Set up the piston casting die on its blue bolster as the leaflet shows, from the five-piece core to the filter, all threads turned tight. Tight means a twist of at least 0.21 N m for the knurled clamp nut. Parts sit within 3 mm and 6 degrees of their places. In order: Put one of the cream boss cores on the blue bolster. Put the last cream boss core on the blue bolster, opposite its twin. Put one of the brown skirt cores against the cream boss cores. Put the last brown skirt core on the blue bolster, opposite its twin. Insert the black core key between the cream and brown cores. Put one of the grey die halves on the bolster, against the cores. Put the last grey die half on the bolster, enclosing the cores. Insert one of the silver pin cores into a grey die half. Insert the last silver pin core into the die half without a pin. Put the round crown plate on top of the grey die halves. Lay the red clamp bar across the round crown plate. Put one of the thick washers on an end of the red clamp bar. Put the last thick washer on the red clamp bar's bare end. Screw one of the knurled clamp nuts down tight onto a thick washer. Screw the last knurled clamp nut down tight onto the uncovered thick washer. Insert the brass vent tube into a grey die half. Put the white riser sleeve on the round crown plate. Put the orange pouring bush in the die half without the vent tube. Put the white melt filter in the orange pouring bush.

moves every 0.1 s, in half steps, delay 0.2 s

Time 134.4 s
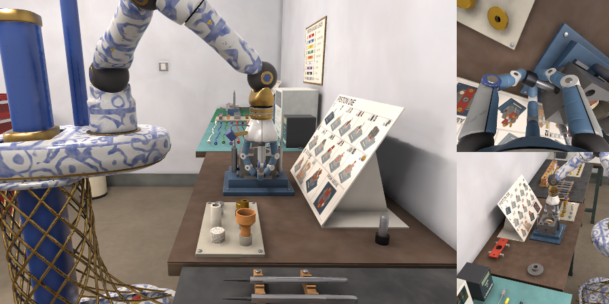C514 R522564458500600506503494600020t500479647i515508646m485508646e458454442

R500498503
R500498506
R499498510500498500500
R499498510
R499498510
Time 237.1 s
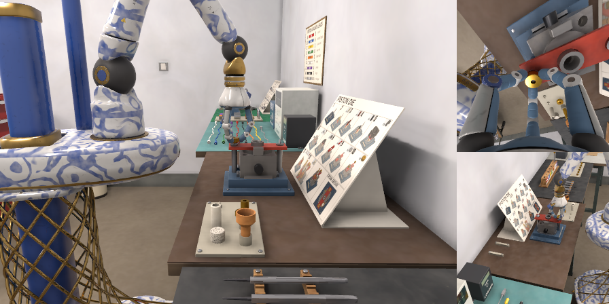C514 R505546487499600499536500407025t500481646i518510646m481511646e455423472

R500498500500620500500i489497495m511492495
R500498500498618499500
R500498500498616499500
R500496500500600500500
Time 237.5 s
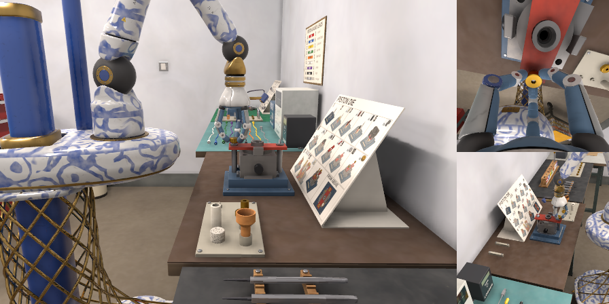C514 R505546487499600500451499413025t500481646i518510646m481511646e455422475

R500496500500578500500
R499498502500544500500
hold
hold
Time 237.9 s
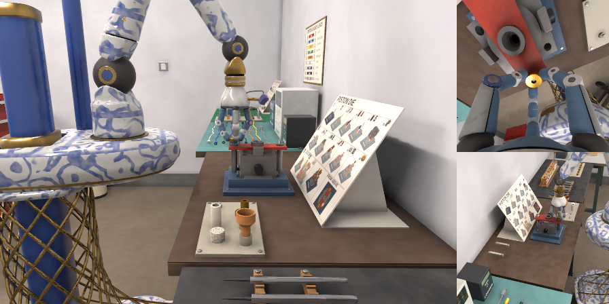C514 R505546487499600500412499453025t500481646i518510646m481511646e454422478

R499496502500496500500t500505497i490497496m507494496
R499496502498492499500t500502499i497499499m503498499
R499498502498488499500t500499500i501500500m499500500
R499498502500484500500t500499500i501501500m499501500
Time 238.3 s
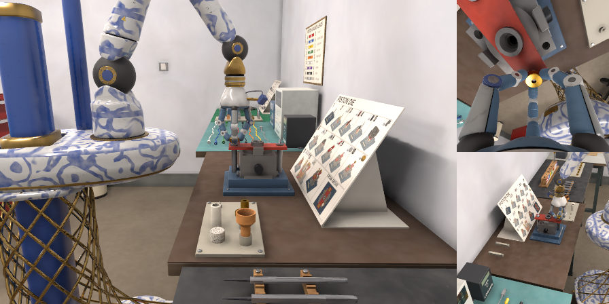C514 R505546487499600500412499453026t500481646i519511647m481511646e454422478

R498498499500472500500t500498500i501501500m498501500
R498498499500454500500t500498500i501501500m498501500
R498500499499424502500e503500484
R500500500499396502500t500497500m500500499
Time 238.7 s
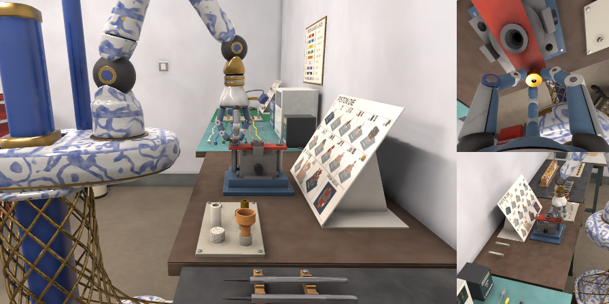C514 R505546487500600500424500435030t500479646i521512647m479512647e453422477

R500500500502384501500m500499500
R499500502502382501500
R499500502500380500500
R499500502500380500500
